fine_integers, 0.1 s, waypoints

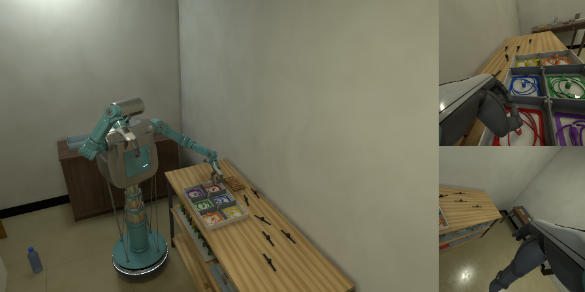R 505 -258 638, 0 0 -100, 100 0 0, 96, tips 15 -12 123, 21 106 124, 4 106 125. L 468 433 87, 5 -45 -89, -97 -22 6, 6, tips 18 -32 106, 18 -62 108, 6 -44 74. Base. Camera 1781 -981 1406, -60 66 -46, 73 68 3
50528,-25771,63846,22209,22217,-2,9600,1503,-1203,12307,2122,10564,12425,405,10633,12533,46809,43251,8708,21710,-17187,4618,598,1788,-3190,10639,1830,-6211,10790,581,-4365,7448,0,0,0

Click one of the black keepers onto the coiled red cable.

50471,-25777,63899,22207,22213,-5,9600,1500,-1198,12309,2123,10560,12426,403,10630,12534,46869,43288,9436,21682,-17173,4622,581,1797,-3244,10648,1826,-6213,10783,573,-4369,7464,12,0,-1
